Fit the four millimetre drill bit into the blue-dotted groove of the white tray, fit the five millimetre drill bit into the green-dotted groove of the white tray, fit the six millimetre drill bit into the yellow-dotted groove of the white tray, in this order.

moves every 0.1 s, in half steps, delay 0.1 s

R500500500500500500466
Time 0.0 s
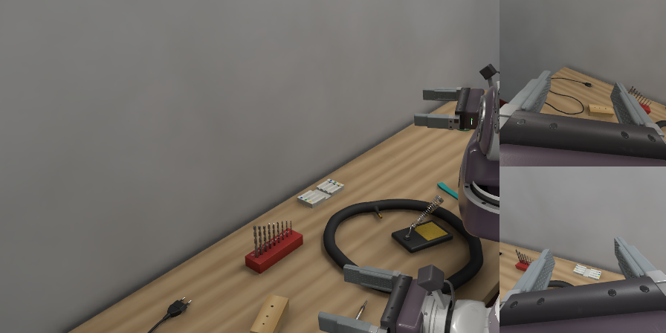C528 R586621544410507543541478589094e654567562 L519638405412507546546493589094e561572348

R493502499505492497500
R482504496514482493500
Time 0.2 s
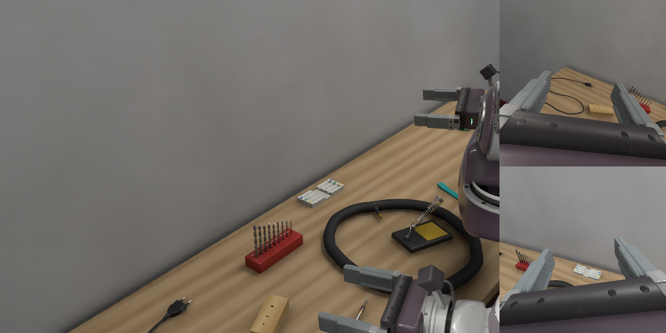C528 R586621544410507543540478589079e654567562 L519638405412507546546493589094e561572348

R470506491525468487500
R459510485536458483500
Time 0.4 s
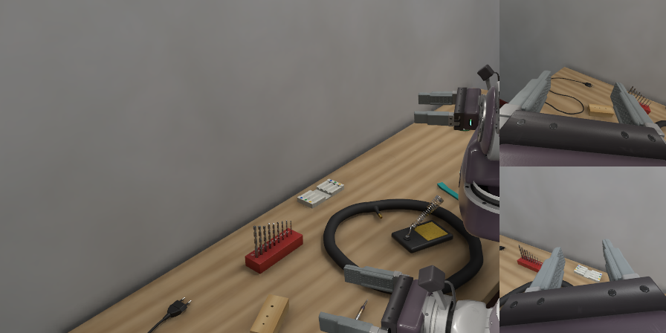C528 R584622543407507536532471590060e651565563 L519638405412507546546493589094e561572348

R451514483546450481500
R448516482553448481500
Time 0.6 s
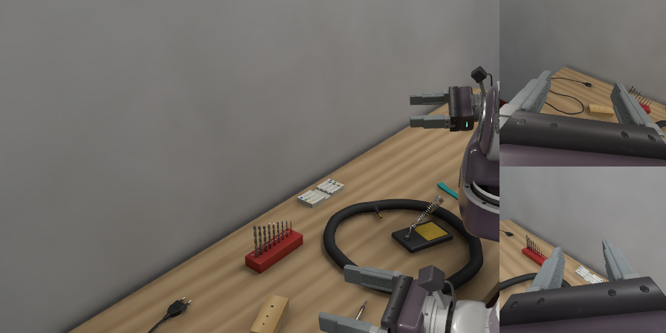C528 R579623542403509521515456588060e644561565 L519638405412507546546493589094e561572348

R451518483560448485500
R453518484564450489500
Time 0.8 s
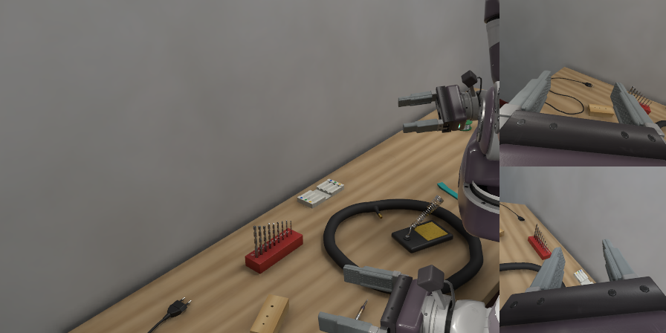C528 R573625540401513504495439579060e634556566 L519638405412507546546493589094e561572348

R456518484569452494500
R459518485571454497500 L501498502
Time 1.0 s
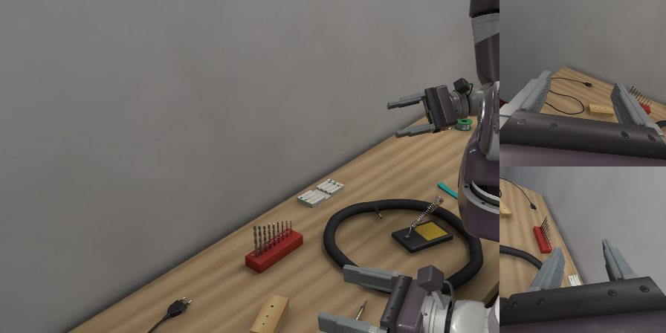C528 R569627538402517490480422560060e625553565 L519638405412507546546493589094e561572348

R461518486571456502500
R462518488570458504500
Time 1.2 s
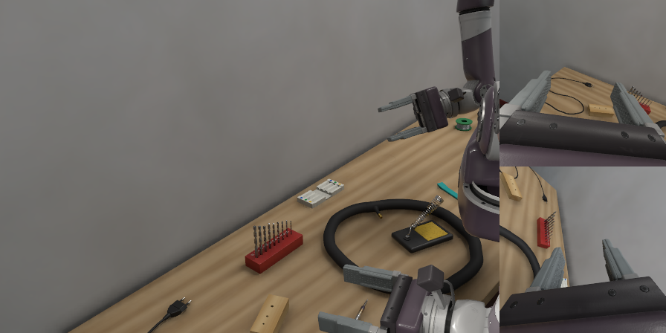C528 R564629536405522479472410533060e618550563 L519638405412507546546493589094e561572348

R465518489570460509500
R466516491570460513500
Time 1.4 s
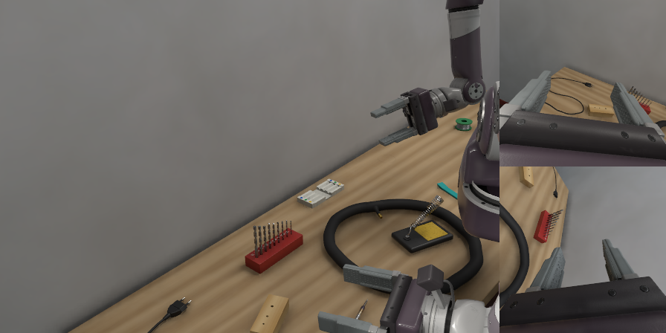C528 R560631535408526471471404505060e613548561 L519638405412507546546493589094e561572348

R469516491567460517500
R470516491568460519500
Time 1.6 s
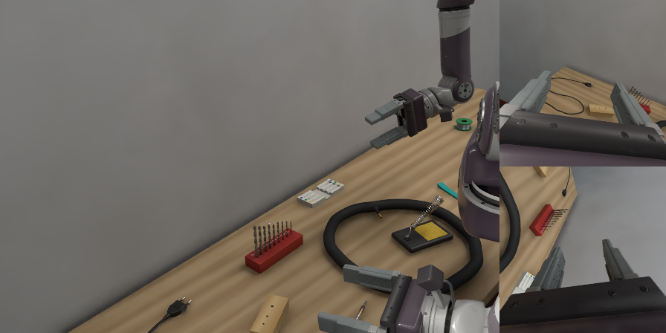C528 R556633534411530464478405477060e608548559 L519638405412507546546493589094e561572348

R471516492568462523500
R469516493569462525500
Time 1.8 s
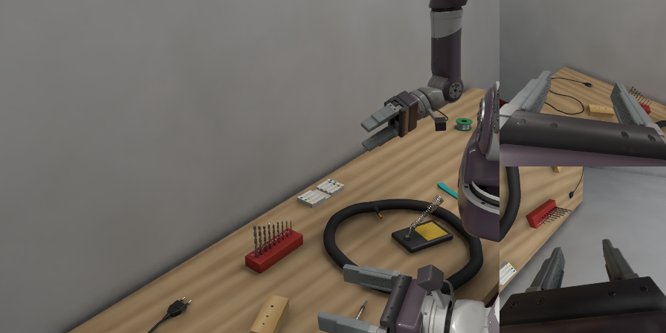C528 R553635533415533459490413451060e605548557 L519638405412508546546493589094e561572348

R471516492567460526500
R472518494566460527500
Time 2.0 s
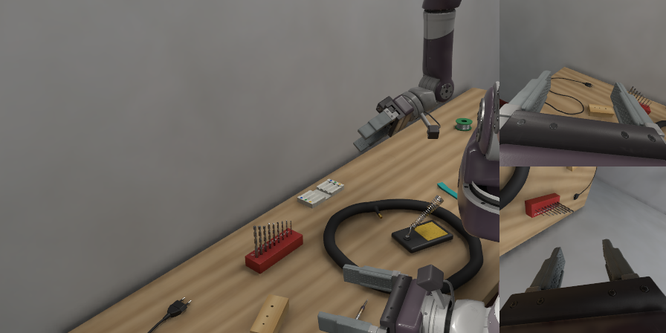C528 R550637532417535456506428431060e601548555 L519638405412508546546493589094e561572348

R470518495565460530500
R470518495565460530500
